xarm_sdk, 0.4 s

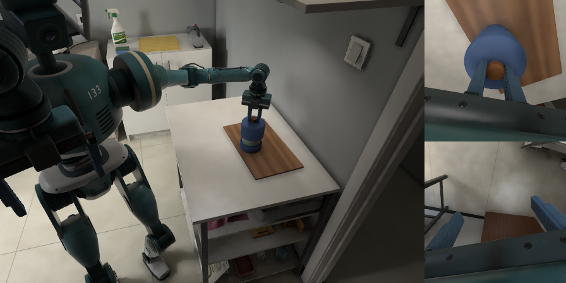R 404 -101 489, 0 0 -100, 0 100 0, 110. L 185 637 167, -1 0 -100, 87 50 -1, 27. Base. Camera 768 -99 812, -58 50 -64, 65 76 0
right.set_servo_cartesian([404.0, -100.7, 488.6, 180.0, 0.0, -180.0])
right.set_gripper_position(850)
left.set_servo_cartesian([185.1, 636.7, 166.6, -179.7, -0.2, 119.8])
left.set_gripper_position(205)
base.move(0.0, 0.0, 0.0)

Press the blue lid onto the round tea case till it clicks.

right.set_servo_cartesian([404.1, -100.5, 488.5, 180.0, 0.0, -180.0])
left.set_servo_cartesian([184.9, 637.0, 128.4, -179.8, -0.2, 119.9])
left.set_gripper_position(117)
base.move(0.0, -0.1, 0.0)
